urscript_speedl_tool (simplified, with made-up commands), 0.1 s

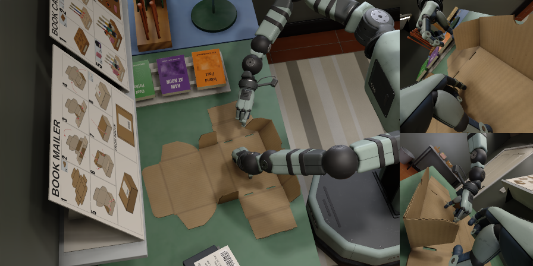R 51 1580 1086, -11 91 -41, -23 -42 -88, 29, tips 13 10 91, 13 68 91, 5 37 63, -9 33 55. L 39 1641 954, -1 100 1, 38 1 -93, 55, tips 15 8 103, 13 -83 105, 5 -36 63, -8 -34 56. Base. Camera 1653, -6 83 55, 100 7 0

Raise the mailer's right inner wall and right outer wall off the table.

right: speedl(in_tool([-0.200, -0.083, -0.014, 0.14, -0.11, 0.18]), a=5)
right: rq_move(164)
right: set_thumb([0.001, 0.012, 0.002])
right: set_index([0.000, 0.000, 0.000])
right: set_middle([0.000, 0.000, 0.000])
right: set_ring([0.000, 0.000, 0.000])
left: speedl(in_tool([0.000, 0.000, 0.000, 0.00, 0.00, 0.00]), a=5)
left: rq_move(128)
left: set_thumb([0.000, 0.000, 0.000])
left: set_index([0.000, 0.000, 0.000])
left: set_middle([0.000, 0.000, 0.000])
left: set_ring([0.000, 0.000, 0.000])
set_base([0.000, 0.000, 0.00])
